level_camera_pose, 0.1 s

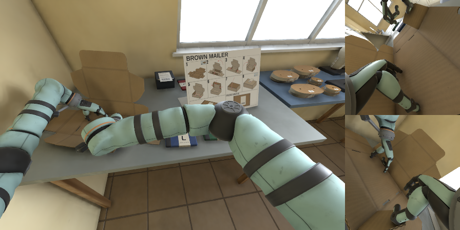R -200 385 306, -6 96 27, -20 -27 94, 27, tips 13 12 90, 13 67 91, 5 37 63. L -355 443 418, 1 100 9, -99 2 -16, 58, tips 11 10 102, 13 -83 105, 5 -37 62. Base. Head -3 30. Camera 455, 1 70 71, 100 -1 0
R450596327494596527480473594027t500500500i500500500m500500500 L411611354501600509401502484058t500500500i500500500m500500500 B500500500 E500500

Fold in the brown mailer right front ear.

R454601326494596526480473594027i500499500 L411616354500600507401501484043t506494501i502509502m500501501 E499500
